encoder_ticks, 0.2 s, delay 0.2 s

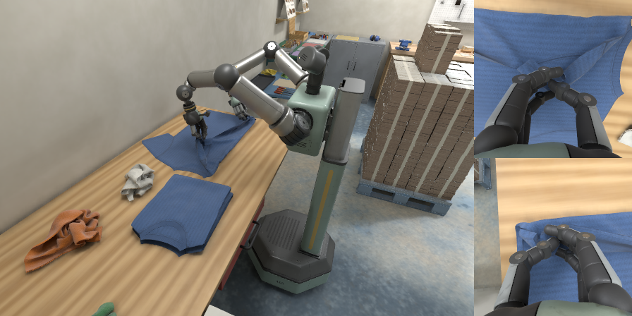R joints 127 17 -142 90 -74 68 51, 449 -191 915, -58 6 -81, 4 100 5, 0, tips 0 1 139, 23 -4 140, 0 17 148, -23 7 145. L joints 131 17 -141 82 -74 59 48, 534 216 950, -31 -3 -95, -1 100 -3, 0, tips 0 1 141, 23 6 140, 0 -15 148, -23 -1 143. Torso joints 595. Base. Camera -92 1263 1635, 31 -77 -55, -92 -39 3
3490,2238,431,3067,1209,2826,2632,0,0,1,139,23,-4,140,0,17,148,-23,7,145,3539,2247,440,2986,1208,2715,2591,0,0,1,141,23,6,140,0,-15,148,-23,-1,143,595,0,0,2048

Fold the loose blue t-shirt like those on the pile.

3429,2175,397,2963,1102,2885,2483,0,0,17,128,23,-4,140,0,-6,139,-23,-5,139,3474,2198,400,2897,1221,2746,2553,0,0,-18,127,23,7,140,0,8,138,-23,7,139,596,0,0,2048
